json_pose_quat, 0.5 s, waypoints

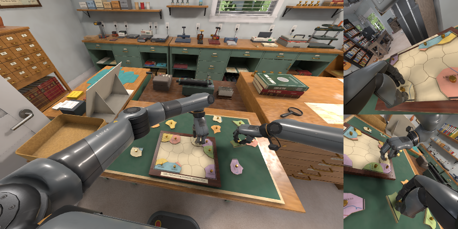R 525 -296 895, 1 0 -100, 61 79 0, 2, tips 17 37 123, 24 56 124, 6 54 124, -13 42 57. L 517 -71 874, -3 2 -100, 91 41 -2, 22, tips 17 -26 123, 25 -62 124, 6 -66 124, -13 -41 60. Base. Camera 131 12 1440, 70 11 -71, 15 -99 0
{"right": {"position": [0.525, -0.296, 0.895], "rotation": [0.005, 0.322, 0.947, 0.001], "gripper": 0.002, "thumb": [0.017, 0.037, 0.123], "index": [0.024, 0.056, 0.124], "middle": [0.006, 0.054, 0.124], "ring": [-0.013, 0.042, 0.057]}, "left": {"position": [0.517, -0.071, 0.874], "rotation": [0.017, -0.543, -0.839, 0.002], "gripper": 0.022, "thumb": [0.017, -0.026, 0.123], "index": [0.025, -0.062, 0.124], "middle": [0.006, -0.066, 0.124], "ring": [-0.013, -0.041, 0.060]}, "base": [0.000, 0.000, 0.000]}

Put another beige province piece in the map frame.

{"right": {"position": [0.524, -0.238, 0.915], "rotation": [0.004, 0.044, 0.999, 0.002], "gripper": 0.000, "thumb": [0.018, 0.046, 0.120], "index": [0.024, 0.051, 0.122], "middle": [0.006, 0.050, 0.122], "ring": [-0.013, 0.041, 0.057]}, "left": {"position": [0.503, -0.024, 0.907], "rotation": [0.012, -0.433, -0.901, 0.005], "gripper": 0.027, "thumb": [0.017, -0.025, 0.123], "index": [0.025, -0.070, 0.124], "middle": [0.006, -0.069, 0.124], "ring": [-0.013, -0.040, 0.066]}, "base": [0.000, 0.000, -0.001]}
